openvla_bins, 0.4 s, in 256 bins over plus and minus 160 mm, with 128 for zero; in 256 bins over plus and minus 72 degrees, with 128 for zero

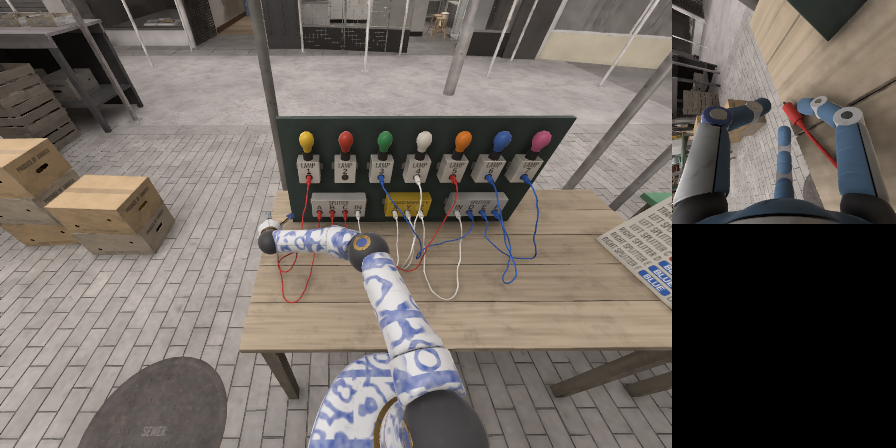R -255 11 1017, -23 -17 96, 14 97 21, 35, tips 0 -26 147, 22 13 146, -22 13 146. Base. Head 0 46. Camera 770, 0 -70 -72

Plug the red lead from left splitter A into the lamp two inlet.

128 137 139 128 128 128 64 128 128 128 128 128 128 128 128 128 128 128 128 128 128
